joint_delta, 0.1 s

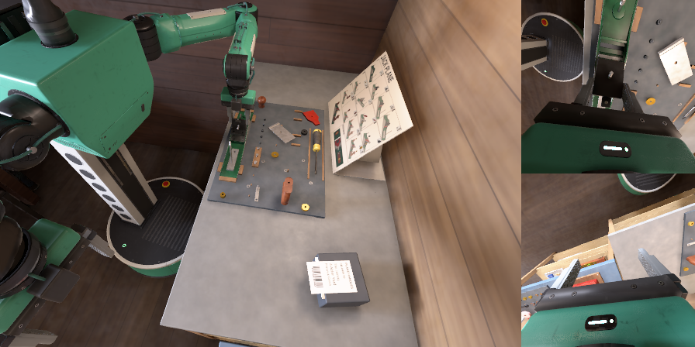R joints -2 116 19 113 -60 93 -151, 430 -444 314, 0 0 -100, 0 100 0, 110. L joints 87 54 -86 131 89 -93 -4, 429 209 104, 0 1 -100, 99 16 0, 52. Torso joints 611. Base. Camera 694 -435 716, -15 57 -81, 95 31 4

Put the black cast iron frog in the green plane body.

L494500497501493503501490 B500500500
